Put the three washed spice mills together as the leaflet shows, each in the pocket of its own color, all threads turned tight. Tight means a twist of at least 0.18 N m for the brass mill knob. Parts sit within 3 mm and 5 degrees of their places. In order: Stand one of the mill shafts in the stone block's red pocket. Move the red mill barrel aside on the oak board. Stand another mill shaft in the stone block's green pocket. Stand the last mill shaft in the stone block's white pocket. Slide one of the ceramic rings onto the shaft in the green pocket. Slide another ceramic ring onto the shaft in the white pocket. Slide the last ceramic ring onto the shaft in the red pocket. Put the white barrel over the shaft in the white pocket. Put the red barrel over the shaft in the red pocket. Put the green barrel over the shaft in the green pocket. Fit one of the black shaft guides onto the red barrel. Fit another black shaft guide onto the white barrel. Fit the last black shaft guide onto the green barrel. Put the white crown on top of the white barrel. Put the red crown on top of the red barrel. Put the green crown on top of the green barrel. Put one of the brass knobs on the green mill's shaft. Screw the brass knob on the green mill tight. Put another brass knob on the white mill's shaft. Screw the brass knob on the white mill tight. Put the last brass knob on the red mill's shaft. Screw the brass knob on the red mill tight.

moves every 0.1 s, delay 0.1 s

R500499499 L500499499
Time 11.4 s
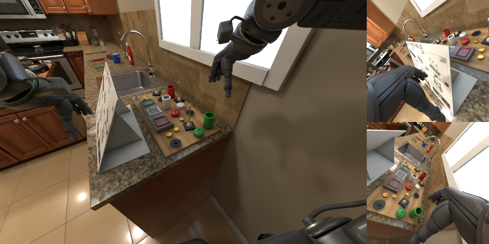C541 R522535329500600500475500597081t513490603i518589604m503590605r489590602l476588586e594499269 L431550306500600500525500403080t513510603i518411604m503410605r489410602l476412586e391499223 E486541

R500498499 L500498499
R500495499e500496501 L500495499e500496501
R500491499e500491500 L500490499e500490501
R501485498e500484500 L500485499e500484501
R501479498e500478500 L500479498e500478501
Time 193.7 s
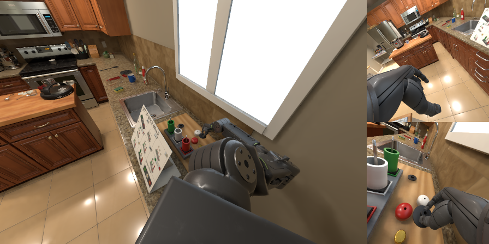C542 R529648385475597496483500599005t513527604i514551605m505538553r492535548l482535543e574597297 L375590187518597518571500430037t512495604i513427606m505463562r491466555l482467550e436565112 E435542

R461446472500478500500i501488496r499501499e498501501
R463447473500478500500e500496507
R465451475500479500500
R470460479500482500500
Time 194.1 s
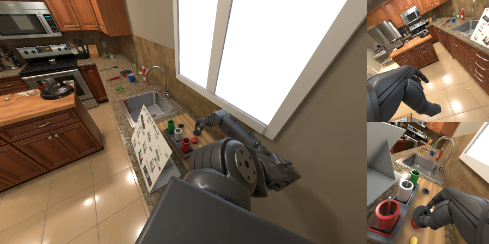C542 R517631377477597491460499592005t513527604i513551605m505538553r491536547l482535543e574597296 L375590187518597518571500430037t512495604i513427606m505463562r491466555l482467550e436565112 E435542

R476472483500485500500
R483489488499490500500
R490502493499494500500
R496507496
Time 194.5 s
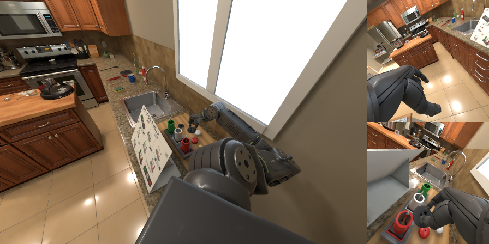C542 R508621371480597487445499583005t513527604i513551605m505538553r491536547l482535543e575594300 L375590187518597518571500430037t512495604i513427606m505463562r491466555l482467550e436565112 E435542

R499506498
hold
hold
R500500500
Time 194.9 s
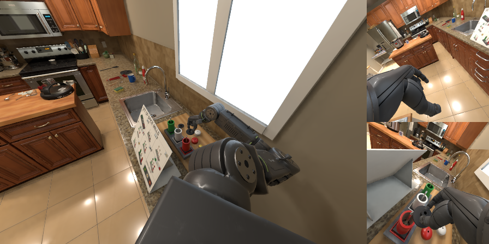C542 R507623370480597486443500582005t513527604i513551605m505538553r491536547l482535543e575595300 L375590187518597518571500430037t512495604i513427606m505463562r491466555l482467550e436565112 E435542

hold
R497500498500500501500
R492500495
R488500492
R485500490500500501500
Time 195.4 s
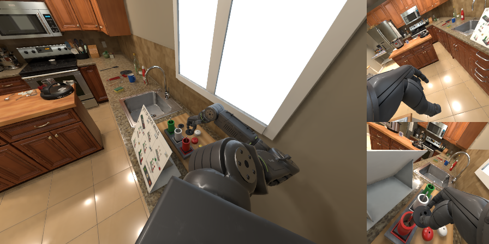C542 R505623369479597486443500582005t513527604i513551605m505538553r491536547l482535543e574595299 L375590187518597518571500430037t512495604i513427606m505463562r491466555l482467550e436565112 E435542

R487502491
R492504494
R497507497500500501500
R500509499
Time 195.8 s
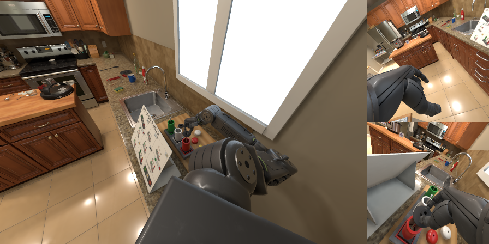C542 R502624366479597486443499582005t513527604i513551605m505538553r491536547l482535543e574596300 L375590187518597518571500430037t512495604i513427606m505463562r491466555l482467550e436565112 E435542

R501508500
hold
hold
hold
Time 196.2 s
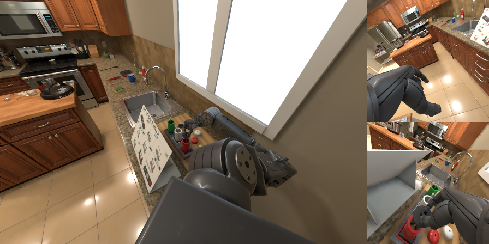C542 R501626366478597486443499582005t513527604i513551605m505538553r491536547l482535543e573597299 L375590187518597518571500430037t512495604i513427606m505463562r491466555l482467550e436565112 E435542

hold
R500507500
R500515500
R500524500
R500529499
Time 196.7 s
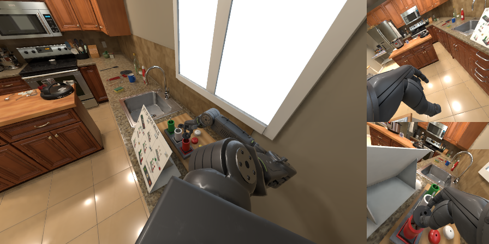C542 R501628367478597486443498582005t513526604i513551605m505538553r491536547l482535543e573598298 L375590187518597518571500430037t512495604i513427606m505463562r491466555l482467550e436565112 E435542

R500535500
R500539501
R497491510501500501500
hold
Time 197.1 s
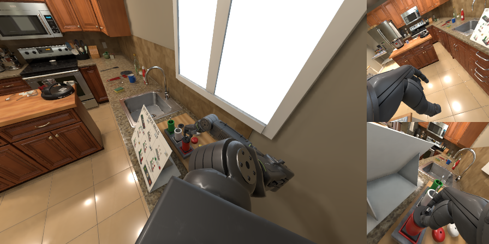C542 R501637367478597486443499582005t513527604i513552605m505538553r491536547l482535543e572600297 L375590187518597518571500430037t512495604i513427606m505463562r491466555l482467550e436565113 E435542

hold
hold
hold
hold
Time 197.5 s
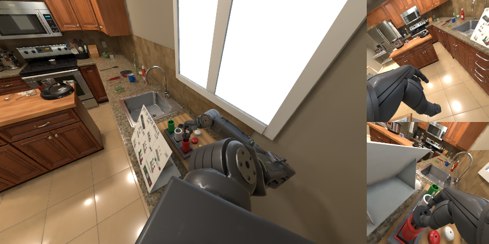C542 R501629367478597487443497582005t513527604i513552605m505538553r491536547l482535543e572598299 L375590187518597518571500430037t512495604i513427606m505463562r491466555l482467550e436565113 E435542

hold
R501501501
R501501499499500500500
R502502497498500499500
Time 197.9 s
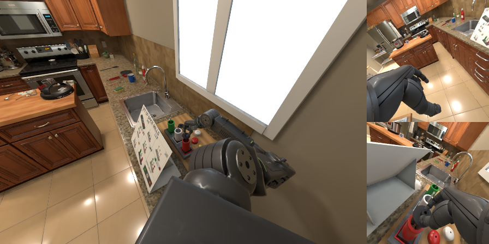C542 R501629367478597487443498582005t513527604i513552605m505538553r491536547l482535543e573598298 L375590187518597518571500430037t512495604i513427606m505463562r491466555l482467550e436565112 E435542

R502504497
R501505499
R501506500
R500507501
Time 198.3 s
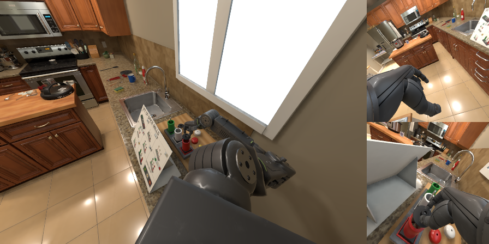C542 R501630367479597486443499582005t513527604i513552605m505538553r491536547l482535543e573598298 L375590187518597518571500430037t512495604i513427606m505463562r491466555l482467550e436565112 E435542

R501507500t502512496i502488496
R501507500
R501507499
R501507500
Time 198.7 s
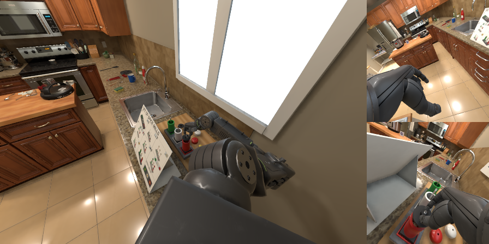C542 R502632367479597486443499582005t515527604i513552605m505538553r491536547l482535543e572599298 L375590187518597518571500430037t512495604i513427606m505463562r491466555l482467550e436565112 E435542

R500507500
R500506500
R500506500
R501507500
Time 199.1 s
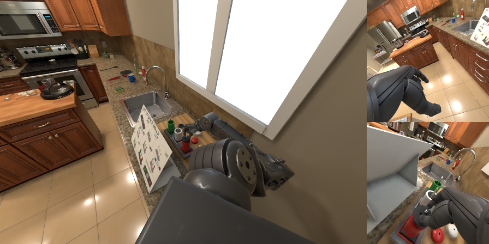C542 R501635367479597486442499582005t515527604i513552605m505538553r491536547l482535543e572599297 L375590187518597518571500430037t512495604i513427606m505463562r491466555l482467550e436565112 E435542

R501507500
R501507500
R500506500
R500506500
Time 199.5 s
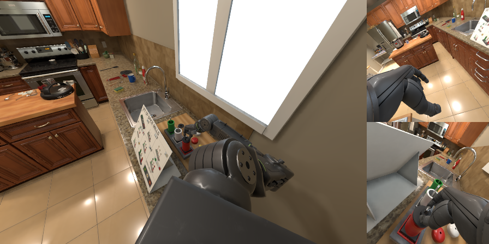C542 R501637367479597486443500582005t515527604i513552605m505538553r491536547l482535543e572600297 L375590187518597518571500430037t512495604i513427606m505463562r491466555l482467550e436565112 E435542

Rt499512496
hold
hold
Rt500511497i502490497
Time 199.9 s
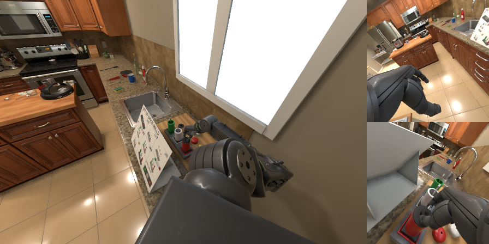C542 R501638367479597486443499582005t514527604i513552605m505538553r491536547l482535543e571600297 L375590187518597518571500430037t512495604i513427606m505463562r491466555l482467550e436565112 E435542

Rt500505499i501495499
Rt501500500i499500500
Rt500499500i499501500
Rt500498500i500502500
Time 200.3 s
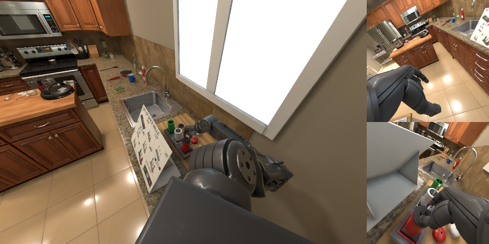C542 R501638367479597486443499582007t515526604i513553606m505538553r491536547l482535543e571600297 L375590187518597518571500430037t512495604i513427606m505463562r491466555l482467550e436565112 E435542

Rt500498500i500502500
Ri500502500
Rt500499500i500502500
Rt500499499
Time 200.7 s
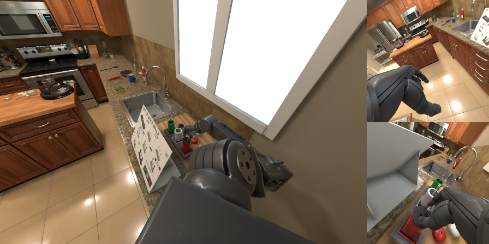C542 R501638367479597486443499582010t515523604i513555606m505538553r491536547l482535543e571600297 L375590187518597518571500430037t512495604i513427606m505463562r491466555l482467550e436565112 E435542

hold
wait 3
R501491500t499500501m500499503r500499502l500499502
R501481499m500499506r500498505l500498504
R502466498m500498506r500500504l500499503
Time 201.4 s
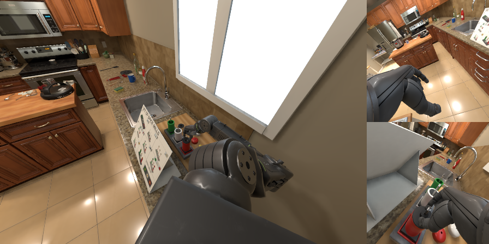C542 R501638367479597486443499582012t514523604i513556606m505538553r491536547l482535543e571600297 L375590187518597518571500430037t512495604i513427606m505463562r491466555l482467550e436565112 E435542

R504457494t499500500m500500505r500500502
R508460489m500500504r500500502l501500501
R512473481m500501503
R517497473l500500501
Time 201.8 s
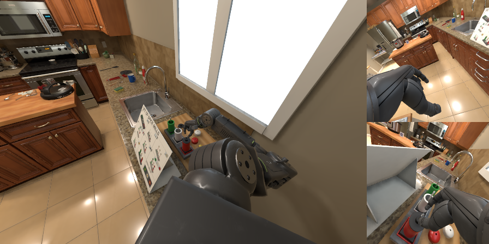C542 R502626365479597486443499582011t513522604i513556606m506536560r491535551l482533546e574597297 L375590187518597518571500430037t512495604i513427606m505463562r491466555l482467550e436565112 E435542

R521519467r500500502l500500501e501513452
R523538464l500500501e496518443
R524549463r500500502l500500501e493516440
R523555463499499500500l500500501e495509442
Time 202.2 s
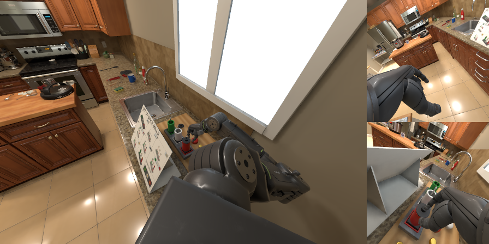C542 R508629356478597486443499582012t513522604i513556606m506537562r491534554l482533548e575599285 L375590187518597518571500430037t512495604i513427606m505463562r491466555l482467550e436565112 E435542

R523556463l501500501
R523555465l501500501
R521551467
R518542474l500500501
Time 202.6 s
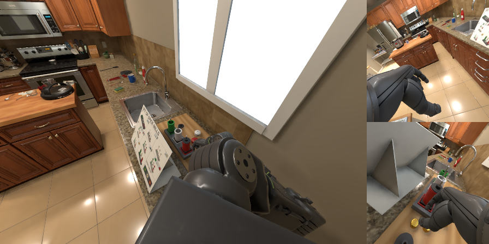C542 R515647345478597485442499581012t513522604i513556606m506537562r491534555l482533549e573602268 L375590187518597518571500430037t512495604i513427606m505463562r491466555l482467550e436565113 E435542

R513531480
R508518489r500499501
hold
hold
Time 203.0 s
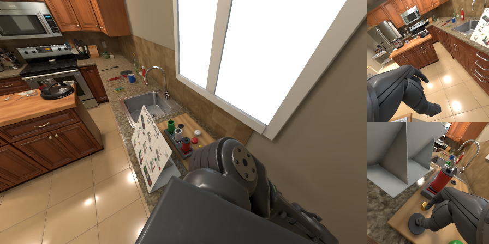C542 R520658337478597485442500581012t513522604i513556606m506537562r491534555l482533550e572601259 L375590187518597518571500430037t512495604i513427606m505463562r491466555l482467550e436565113 E435542

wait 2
R500500500
hold
R500502500
R500506500
R500512501500499500500
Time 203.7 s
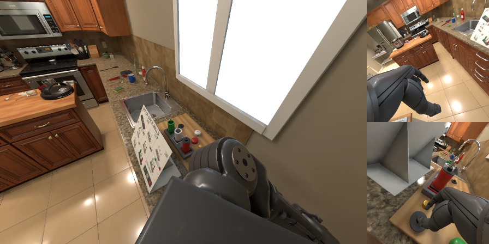C542 R520659337479597485442500581012t513522604i513556606m506537562r491533556l482533550e572601259 L375590187518597518571500430037t512495604i513427606m505463562r491466555l482467550e436565113 E435542

R501517501
R501518501
R501516500
R500512500
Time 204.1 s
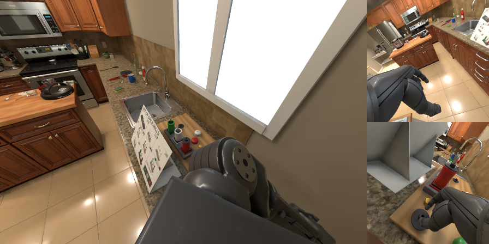C542 R520663337479597485441500581012t513522604i513556606m506537562r491533556l482533550e571603260 L375590187518597518571500430037t512495604i513427606m505463562r491466555l482467550e436565113 E435542

hold
hold
hold
hold
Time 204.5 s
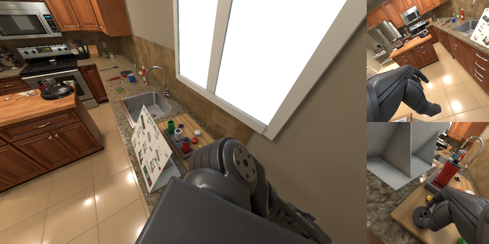C542 R520666337479597485441500581012t513522604i513556606m506537562r491533556l482533550e570604260 L375590187518597518571500430037t512495604i513427606m505463562r491466555l482467550e436565113 E435542

hold
hold
R501500501
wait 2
R501501501t499504500i500494500
hold
Rt500504500i501494500
Rt501500500i500496500
Rt501504499i501494498r500500499
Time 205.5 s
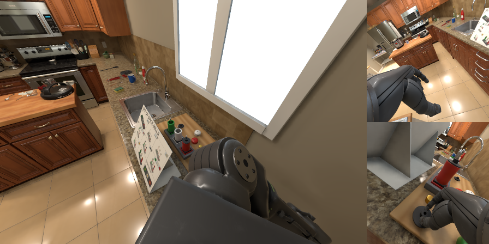C542 R520666337479597485441500581007t512525605i513552606m506537562r491533556l482533550e570604260 L375590187518597518571500430037t512495604i513427606m505463562r491466555l482467550e436565113 E435542

Rt501510497i502490496m500500498r500500498l500500498
Rt501514496i502488495m500500497r500500497l501500498
hold
Rm500500497r500500497l501501498
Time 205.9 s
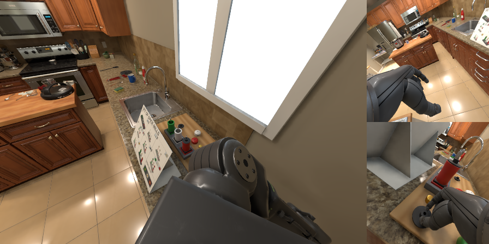C542 R520666337479597485441500581006t513525604i514550605m506537560r491533554l482533549e570604260 L375590187518597518571500430037t512495604i513427606m505463562r491466555l482467550e436565113 E435542

hold
Rm500500497r500500498l500500498
Rr500500498l500500498
hold
Rm500500498r500500498l500500498
R500498501
